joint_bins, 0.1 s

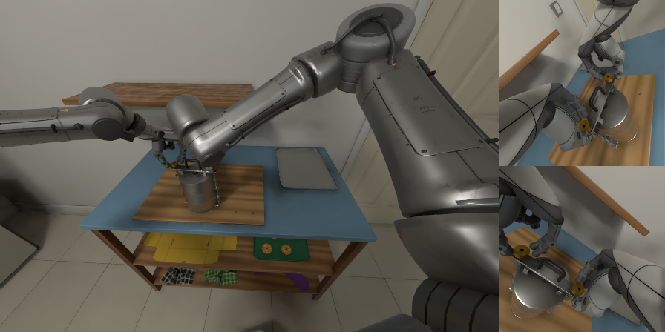R joints 114 40 -99 121 75 -83 127, 591 -6 213, 0 -1 -100, 93 -36 0, 26, tips 15 30 134, 26 73 135, 6 72 135, -11 46 61. L joints 95 66 -85 114 95 -45 14, 641 119 216, 0 1 -100, -56 83 1, 26, tips 15 -29 134, 26 -72 135, 6 -72 136, -11 -46 60. Torso joints 642. Base. Head -14 38. Camera 139 -20 553, 76 -19 -62, -24 -97 0

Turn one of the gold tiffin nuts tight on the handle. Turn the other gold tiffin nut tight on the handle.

125 138 126 132 115 151 97 63 128 128 128 128 128 128 128 127 128 128 128 128 126 126 128 136 98 110 183 65 128 128 128 128 128 128 128 128 128 128 128 128 128 128 128 128 128 128
